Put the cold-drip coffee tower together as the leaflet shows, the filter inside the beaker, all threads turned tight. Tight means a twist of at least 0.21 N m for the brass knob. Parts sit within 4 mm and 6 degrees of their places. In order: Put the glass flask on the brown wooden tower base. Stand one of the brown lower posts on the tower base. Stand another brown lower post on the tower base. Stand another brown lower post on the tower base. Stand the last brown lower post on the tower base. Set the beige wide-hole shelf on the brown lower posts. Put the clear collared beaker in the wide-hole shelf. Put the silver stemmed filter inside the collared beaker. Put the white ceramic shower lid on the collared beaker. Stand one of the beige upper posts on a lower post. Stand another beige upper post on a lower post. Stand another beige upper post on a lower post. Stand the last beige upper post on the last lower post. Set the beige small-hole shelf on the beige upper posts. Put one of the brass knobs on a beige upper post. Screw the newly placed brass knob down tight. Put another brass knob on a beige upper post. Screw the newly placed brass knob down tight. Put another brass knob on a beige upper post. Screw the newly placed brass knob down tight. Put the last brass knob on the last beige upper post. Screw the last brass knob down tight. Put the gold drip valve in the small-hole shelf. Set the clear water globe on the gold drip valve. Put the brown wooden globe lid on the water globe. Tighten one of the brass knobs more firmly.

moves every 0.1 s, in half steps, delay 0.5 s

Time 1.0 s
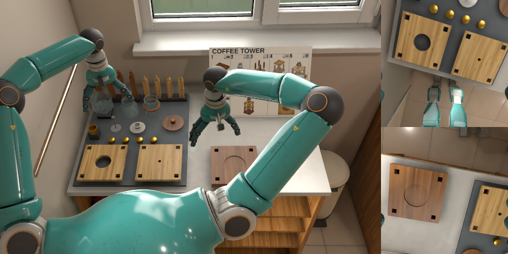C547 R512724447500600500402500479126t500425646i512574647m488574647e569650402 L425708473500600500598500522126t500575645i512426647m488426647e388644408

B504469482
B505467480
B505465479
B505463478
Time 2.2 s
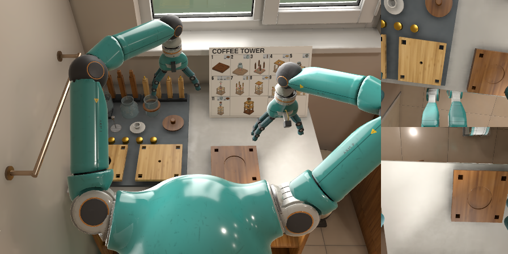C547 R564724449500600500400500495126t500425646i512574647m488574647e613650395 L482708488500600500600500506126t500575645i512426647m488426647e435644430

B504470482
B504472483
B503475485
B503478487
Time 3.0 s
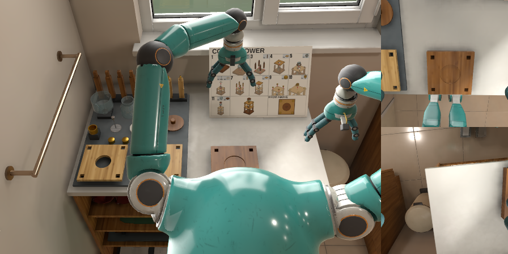C547 R604724445500600500400500507126t500425646i512574647m488574647e646650385 L527708494500600500600500494126t500575645i512426647m488426647e474644442

hold
hold
hold
hold
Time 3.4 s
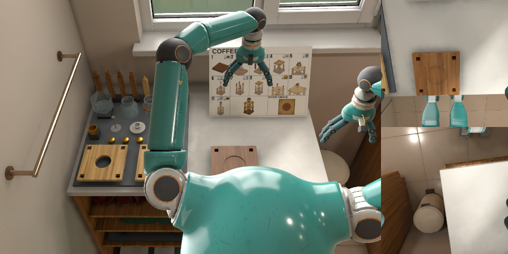C547 R615725443500600500401500510126t500425646i512574647m488574647e655650381 L540708494500600500600500491126t500575645i512426647m488426647e485644444

hold
L502502501
R501514503497500501500e494500506 L501518503497500501500e486530524
R500534504e493510512 L500538504e469566553
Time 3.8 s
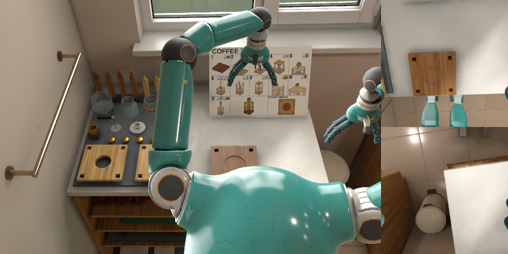C547 R618724442500600500401500511126t500425646i512574647m488574647e657650381 L543708494500600500599500490126t500575645i512426647m488426647e487644445

R500550504496500500500e499528513 L496556507496500500500e460590567
R499552502e504542509 L500552504e462594561
R501548498e511552504 L501546498e470592552
R499538497e514556499 L500534496502500501500e478580541
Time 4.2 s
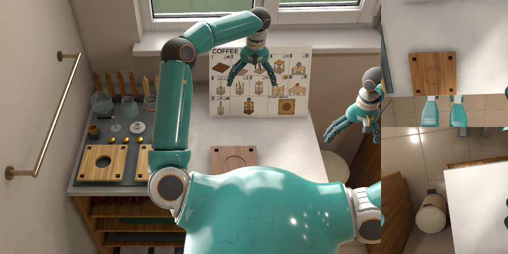C547 R617724442500600500401500511126t500425646i512574647m488574647e657650381 L543708494500600500599500490126t500575645i512426647m488426647e487644445

R499534497503500499500e514556496 L500530496502500501500e484578535
R499534497e512554495 L499530497502500501500e489578531
R500530500e506548494 L498526499503500499500e493578528
R501520498503500499500e499540490 L499516497e498574527
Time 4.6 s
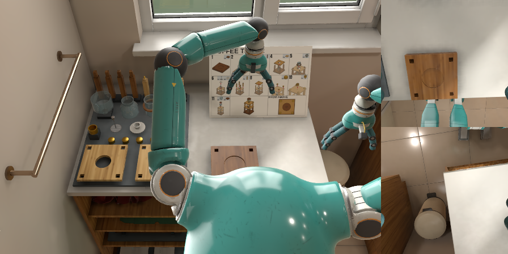C547 R617735443500600497401500511126t500425646i512574647m488574647e656654384 L543720495500600497599500490126t500575645i512426647m488426647e479662457

R499504497e492512486 L499502497502500501500e503552518
Re491494492 Le504522509
L501498498
R502504501
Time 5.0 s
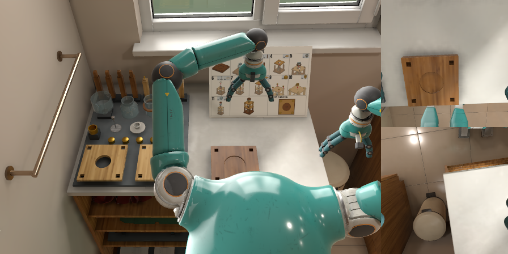C547 R617743442500600499401500511126t500425646i512574647m488574647e659667384 L543727495500600499599500490126t500575645i512426647m488426647e476679465

hold
hold
L501502503501500498500
L502504508504502498500
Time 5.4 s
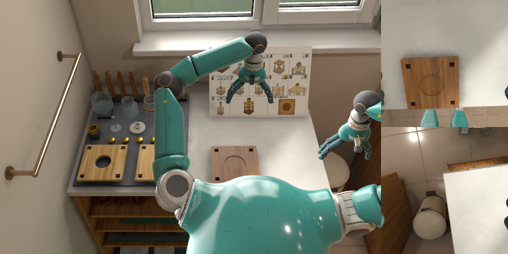C547 R617745442500600500401500511126t500425646i512574647m488574647e658671381 L543728494500600500599500490126t500575645i512426647m488426647e475690469

L505508515506506494500
L508510521510508492500
L511512529515510490500
L512512535518512490500
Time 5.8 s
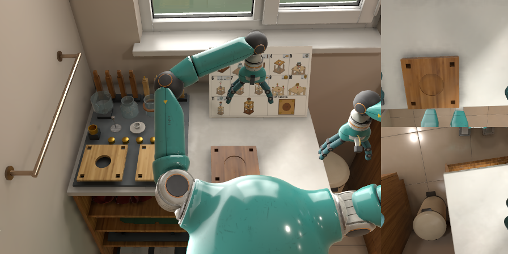C547 R618745442500600500401500511126t500425646i512574647m488574647e658671381 L543729494500600500600500490126t500575645i512426647m488426647e476690469

L515512541522516487500
L518510548525520485500
L520506556531522483500
L522502562537526485500e478528506
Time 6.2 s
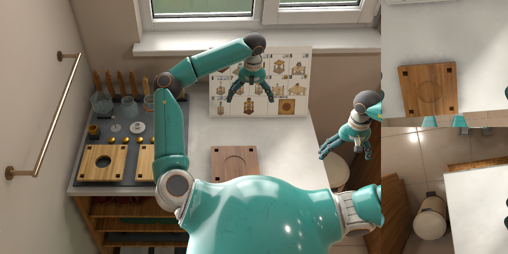C547 R618745442500600500401500511126t500425646i512574647m488574647e658671381 L544730497504600505599497486126t500575645i512426647m488426647e474692470

L521498563541528485500e475532506
L521490566546532485500e471532506
Re502504501 L521480566554534488500e468534502
Re498496499 L520472561560536489500e467536501
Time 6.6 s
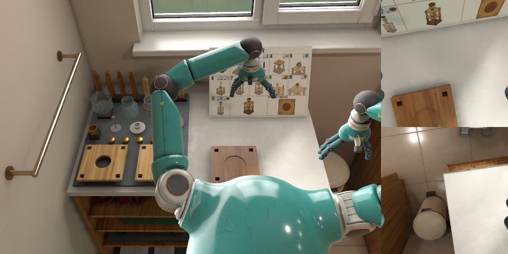C547 R618745442500600500401500511126t500425646i512574647m488574647e658671381 L547732507514597519596492474126t500575645i512426647m488426647e472695470

L519462555565540492500e463536499
L517454547569540497500e464534498
L516444535577542499500e461538496
L515436518584542503500e462538494
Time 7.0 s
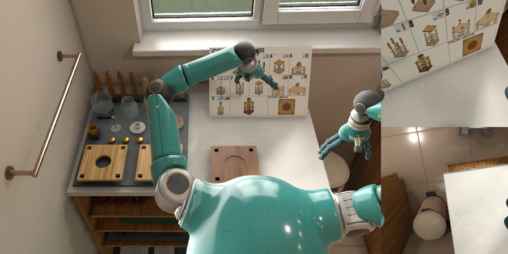C547 R618745442500600500401500511126t500425646i512574647m488574647e658671381 L552731521531585543587493451126t500575645i512426647m488426647e467701471

L512434500590542509500e457542491
L509432480594540514500e458540489
L505434464599538517500e459538487
L500432444606536521500e456534484
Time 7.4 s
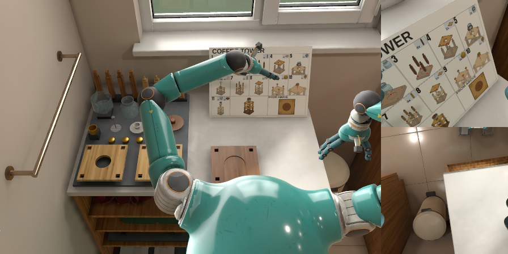C547 R617745442500600500401500511126t500425646i512574647m488574647e658671381 L557723534550557565569519430126t500575645i512426647m488426647e460708471

L492438435614532528500e457526482
L483440434621526534500
L476450437627518537500
L471462443629512541500
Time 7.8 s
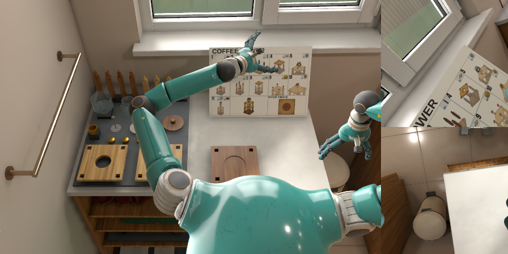C547 R617745442500600500401500511126t500425646i512574647m488574647e658671381 L560707535569516570544568441126t500575645i512426647m488426647e451716470

L465480454629508546500
L461496461628506547500
L458516466624506550500e468478476
L452536474617508553500e469474475
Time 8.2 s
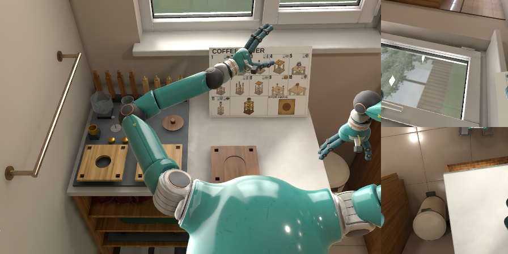C547 R617745442500600500401500511126t500425646i512574647m488574647e658671381 L559692521585482549515598509126t500575645i512426647m488426647e442720465

L444550485611510556500e471474474
L435560496607512558500e471472471
L424570506599516561500e474478473
L413572514590518564500
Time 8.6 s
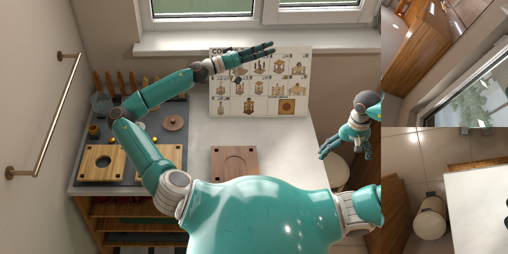C547 R617745442500600500401500511126t500425646i512574647m488574647e658671381 L552687509596481522490549587126t500575645i512426647m488426647e434718460

L402570521580518566500
L393566525570520567500
L383558526563522567500
L376550525552522565500
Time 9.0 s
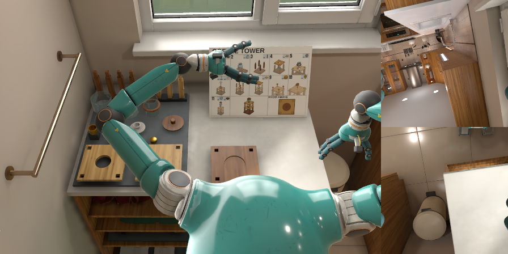C547 R617745442500600500401500511126t500425646i512574647m488574647e658671381 L540698505599512510495462592126t500575645i512426647m488426647e427712454

L374542521541520564500
L372532517532520563500
L376522510526518559500
L383516505519516555500e488494481
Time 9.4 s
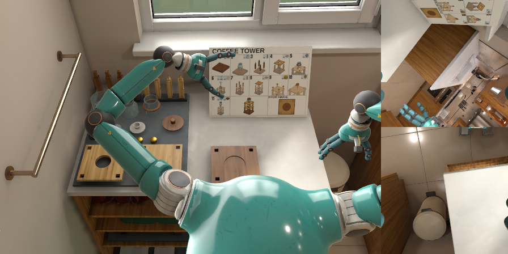C547 R617745442500600500401500511126t500425646i512574647m488574647e658671381 L518715509584552516537424553126t500575645i512426647m488426647e421708448

L390510502513514549500e490498485
L395504496508512546500
L407500492504510540500
L420496490501508533500
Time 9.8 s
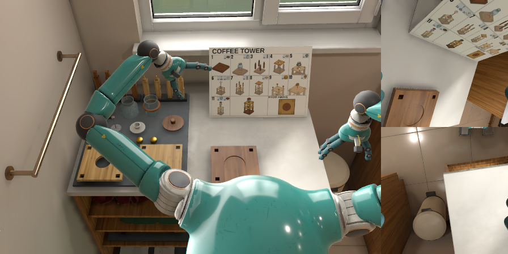C547 R617745442500600500401500511126t500425646i512574647m488574647e658671381 L489724514555579526577440520126t500575645i512426647m488426647e417704441

L432496490499506530500
L443496490497504524500
L457496491497504517500
L469496493497502512500
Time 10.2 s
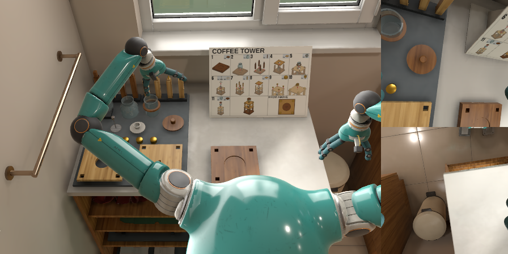C547 R617745442500600500401500511126t500425646i512574647m488574647e658671381 L464727514525592530596472505126t500575645i512426647m488426647e415703437

L481498496499502509500
hold
hold
R493498500503492502500 L486518512501500498500t500497500i500503500m500503500
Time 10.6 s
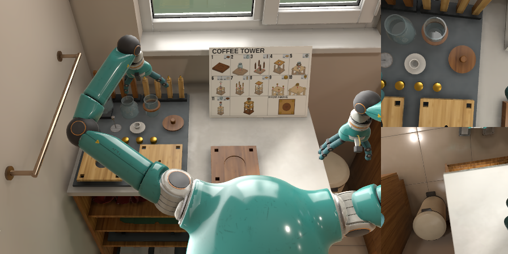C547 R617745442500600500401500511126t500425646i512574647m488574647e658671381 L448726511506596529600494501126t500575645i512426647m488426647e413701434

R487496499507484504500 L471538525t500489500i500511500m500511500
R481494501510476506500 L457558542502498497500t500488500i500512500m500512500
R477492500512470507500 L450568554t500490500i500511500m500511500
R476490502514466508500 L449574563501500498500t500492500i500511500m500511500
